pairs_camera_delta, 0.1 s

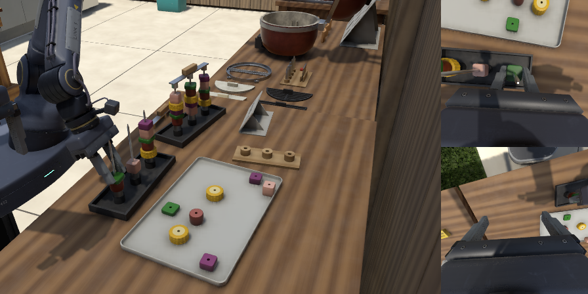R -373 28 658, 0 84 54, 48 -47 74, 110. L -238 60 917, 40 84 36, -35 50 -79, 33. Base. Camera 627, 0 -84 -54

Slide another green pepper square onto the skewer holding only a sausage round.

R: position x=+0 y=+0 z=+0 rotation rx=-0.1 ry=+0.0 rz=+0.0 | L: position x=+0 y=+0 z=+0 rotation rx=+0.0 ry=+0.0 rz=+0.0 grip=+12 | base forward=+0 left=+0 turn_left=+0.0
